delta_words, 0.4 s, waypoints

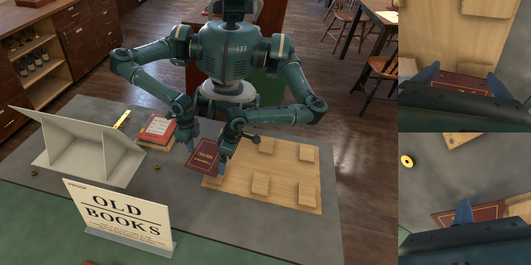R -28 761 745, 14 99 -7, 42 0 91, 0. L 110 760 683, -5 100 2, -41 0 -91, 110. Base. Camera 820, 0 67 74, 100 -1 0

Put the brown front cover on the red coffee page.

R left 60 up 2 away 57 ccw 3 tipright 1 L left 70 up 2 away 64 ccw 2 tipleft 1 close 1 B500500500
